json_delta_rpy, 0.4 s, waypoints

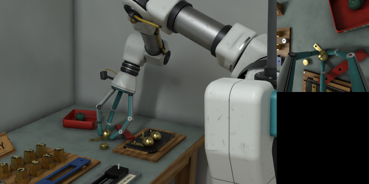R 650 -356 18, 14 36 -92, -32 -86 -39, 27, tips 0 -20 199, 17 10 199, -18 10 199. Base. Camera -209 690 534, 56 -79 -27, -81 -58 3

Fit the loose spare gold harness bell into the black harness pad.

{"arm": {"position": {"x": -17.8, "y": -12.8, "z": 29.5}, "rotation": {"roll": -1.0, "pitch": 0.5, "yaw": -6.1}, "grip": 0.07, "thumb": {"thumb_x": 0.0, "thumb_y": 9.1, "thumb_z": -2.4}, "index": {"index_x": -12.1, "index_y": -8.0, "index_z": -3.9}, "middle": {"middle_x": 10.7, "middle_y": -6.6, "middle_z": -3.7}}}
